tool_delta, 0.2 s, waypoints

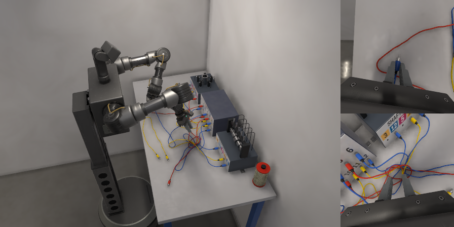R 76 1277 1249, 43 89 -15, -34 1 -94, 26. L -174 1349 1596, 1 89 45, 100 0 -2, 13. Base. Camera 1413, -3 67 74, 100 4 0

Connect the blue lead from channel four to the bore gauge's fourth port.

R476530495490499517500 L527530479492500516487 B500500500
